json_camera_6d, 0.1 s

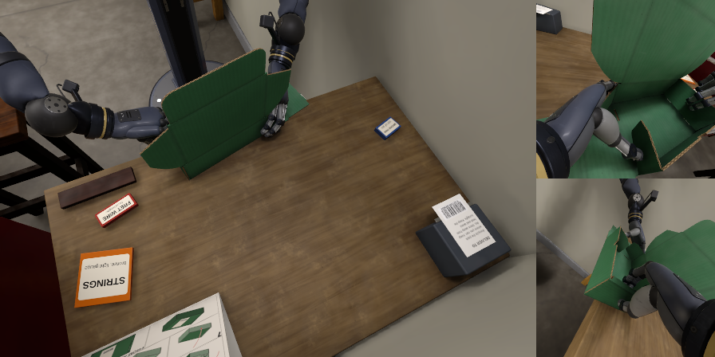R -233 -87 655, 26 44 86, 86 -51 0, 20, tips 12 31 124, 23 65 125, 6 66 125, -10 43 56, -22 42 51. L -46 -169 718, -74 57 36, -49 -82 30, 96, tips 12 20 118, 21 -117 116, 4 -120 115, -13 -118 114, -28 -114 95. Base. Camera 631, 5 -39 -92
{"right": {"position": [-0.233, -0.087, 0.655], "rotation": [-0.445, -0.737, 0.509, 0.857, -0.515, 0.004], "gripper": 0.020, "thumb": [0.012, 0.031, 0.124], "index": [0.023, 0.065, 0.125], "middle": [0.006, 0.066, 0.125], "ring": [-0.010, 0.043, 0.056], "little": [-0.022, 0.042, 0.051]}, "left": {"position": [-0.046, -0.169, 0.718], "rotation": [-0.466, -0.050, -0.883, -0.486, -0.820, 0.302], "gripper": 0.096, "thumb": [0.012, 0.020, 0.118], "index": [0.021, -0.117, 0.116], "middle": [0.004, -0.120, 0.115], "ring": [-0.013, -0.118, 0.114], "little": [-0.028, -0.114, 0.095]}, "base": [0.000, 0.000, 0.000]}

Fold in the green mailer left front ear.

{"right": {"position": [-0.231, -0.088, 0.656], "rotation": [-0.444, -0.738, 0.507, 0.857, -0.515, 0.001], "gripper": 0.007, "thumb": [0.015, 0.033, 0.123], "index": [0.023, 0.066, 0.125], "middle": [0.006, 0.066, 0.124], "ring": [-0.010, 0.042, 0.059], "little": [-0.021, 0.041, 0.054]}, "left": {"position": [-0.046, -0.168, 0.718], "rotation": [-0.464, -0.047, -0.885, -0.493, -0.816, 0.301], "gripper": 0.096, "thumb": [0.014, 0.032, 0.112], "index": [0.021, -0.123, 0.114], "middle": [0.004, -0.123, 0.114], "ring": [-0.013, -0.124, 0.111], "little": [-0.029, -0.120, 0.090]}, "base": [0.000, 0.000, 0.001]}
